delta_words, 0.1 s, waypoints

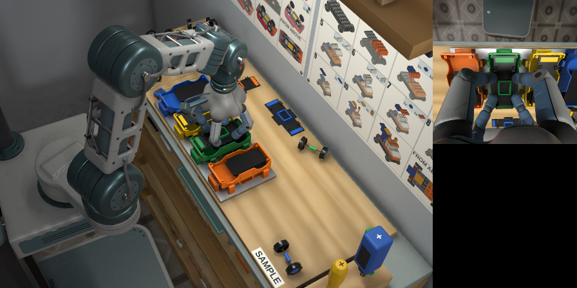R 14 1032 883, -3 100 3, 27 -2 96, 50, tips 0 -35 157, 34 0 157, 0 33 157, -36 0 157. Base. Camera 1135, 0 78 63, 100 0 0

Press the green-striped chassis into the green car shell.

R down 7 tipright 1 close 15t500505498i492500497m500490497r508500498 B500500500
